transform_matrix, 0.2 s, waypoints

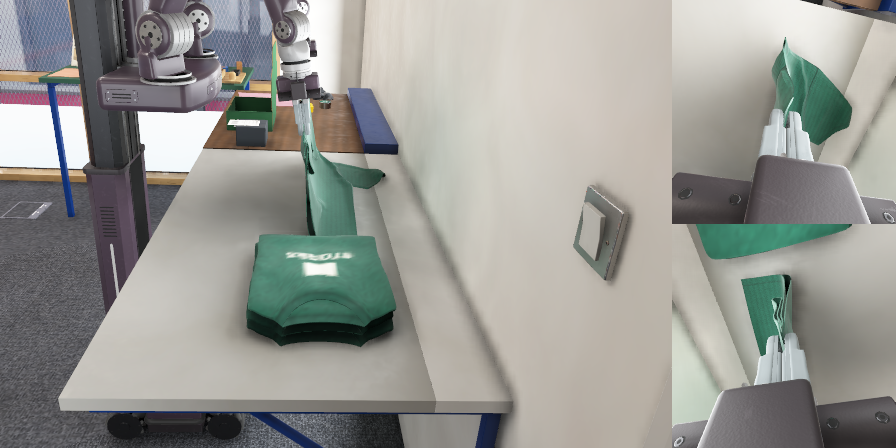R 391 -314 286, 14 0 -99, -99 0 -14, 4. L 393 308 284, 14 0 -99, 99 0 14, 4. Base. Camera 390 -1601 632, 6 91 -41, 100 -5 5
right matrix: -0.004 -0.990 0.142 0.391 -1.000 0.004 0.002 -0.314 -0.003 -0.142 -0.990 0.286; gripper: 0.004
left matrix: 0.000 0.990 0.143 0.393 1.000 0.000 0.000 0.308 0.000 0.143 -0.990 0.284; gripper: 0.004
base: 0.000 0.000 0.000

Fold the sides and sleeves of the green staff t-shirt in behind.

right matrix: -0.003 -0.997 0.079 0.360 -1.000 0.004 0.001 -0.314 -0.001 -0.079 -0.997 0.261; gripper: 0.001
left matrix: 0.000 0.997 0.077 0.362 1.000 -0.001 0.003 0.309 0.003 0.077 -0.997 0.260; gripper: 0.000
